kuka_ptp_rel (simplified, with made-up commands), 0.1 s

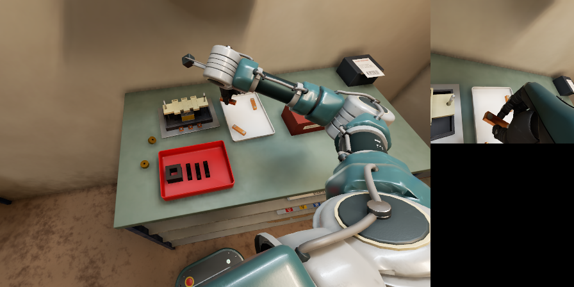R joints 50 52 -52 111 32 -104 90, 540 -271 122, 0 2 -100, 64 -77 -1, 1, tips 15 35 124, 16 58 125, 7 44 64, -10 41 57, -22 41 52. Torso joints 777. Base. Head -24 57. Camera 117 -34 605, 49 -22 -84, -41 -91 0

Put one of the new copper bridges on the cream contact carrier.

PTP_REL {A1 5.70, A2 -2.54, A3 -5.88, A4 -3.72, A5 3.43, A6 -2.33, A7 6.87}
GRIP(0.0)
